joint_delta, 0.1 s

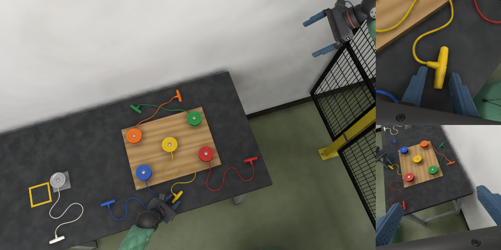R joints 73 36 -33 84 -81 94 -39, 894 -226 523, 14 74 -66, 99 -13 6, 110. L joints 54 84 -86 122 -89 26 -31, 588 392 16, 37 -56 -74, -83 -56 0, 34. Torso joints 746. Camera 337 347 1541, 35 -7 -93, -29 -96 -3

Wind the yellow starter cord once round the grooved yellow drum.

L500500500500502501499466
